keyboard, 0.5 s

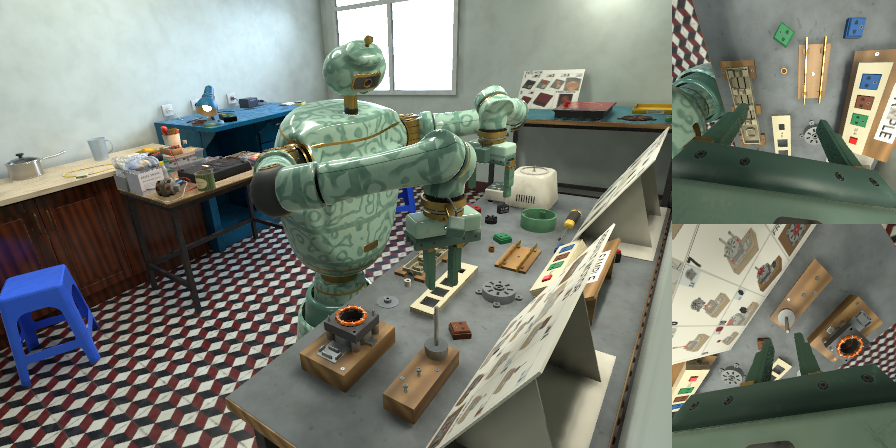R 148 382 625, -1 100 -1, -98 -1 -21, 30. L 368 376 1049, 1 100 0, 58 0 -82, 96. Base. Camera 581, -3 39 92, 100 8 0

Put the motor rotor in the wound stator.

R> a1 f12
